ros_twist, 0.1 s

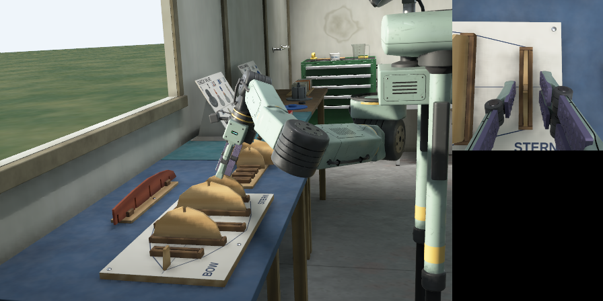R 631 4 102, 41 -1 -91, -1 -100 0, 30. Base. Camera 252 1395 477, 25 -94 -22, -97 -24 -6

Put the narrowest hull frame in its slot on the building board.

twist: {linear: {x: -0.042, y: -0.158, z: 0.133}, angular: {x: 0.00, y: 0.00, z: 0.00}}
gripper: {position: 0.030}
cmd_vel: {linear: {x: 0.000, y: 0.000}, angular: {z: 0.00}}
